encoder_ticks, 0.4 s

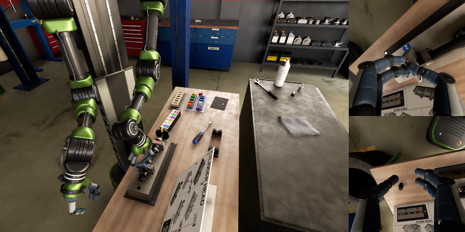R joints 24 -3 99 -27 -66 -135, 442 -432 942, 0 1 -100, -43 90 1, 35, tips 0 -27 146, 12 25 147, -12 25 147. L joints -52 28 54 -21 -103 -49, 419 -184 919, -4 -18 -98, 17 97 -19, 0, tips 0 7 128, 12 -10 132, -12 0 127. Torso joints 804. Base. Camera 907 -402 1599, -59 52 -62, 68 73 -2
2322,2011,3175,1741,1297,515,35,0,-27,146,12,25,147,-12,25,147,1454,2369,2667,1804,881,1490,0,0,7,128,12,-10,132,-12,0,127,804,0,0,2048

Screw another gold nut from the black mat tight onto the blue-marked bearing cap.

2323,2010,3177,1741,1297,515,35,0,-27,146,12,25,147,-12,25,147,1431,2302,2773,1713,1159,882,0,0,-7,118,12,7,121,-12,6,123,804,0,0,2048
